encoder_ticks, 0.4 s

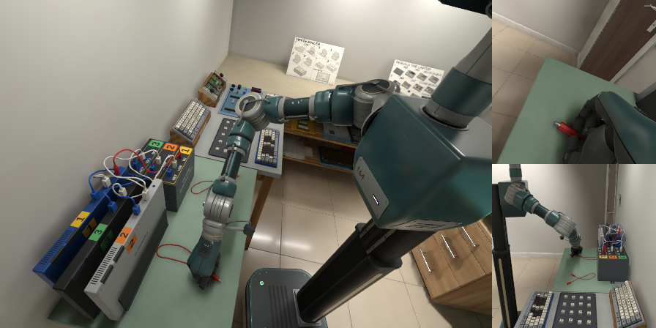R joints 62 29 -109 93 63 -21 12, 418 68 -5, -14 11 -98, 43 90 4, 1, tips 18 34 105, 19 56 108, 6 44 72, -10 40 65, -21 39 58. Torso joints 792. Base. Camera 440 329 716, -14 -72 -68, -99 4 16
2753,2383,811,3106,2765,1809,2184,1,18,34,105,19,56,108,6,44,72,-10,40,65,-21,39,58,792,0,0,2048

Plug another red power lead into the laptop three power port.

2753,2383,811,3106,2765,1810,2184,0,18,35,105,20,53,106,6,43,68,-10,40,62,-21,39,55,792,0,0,2048
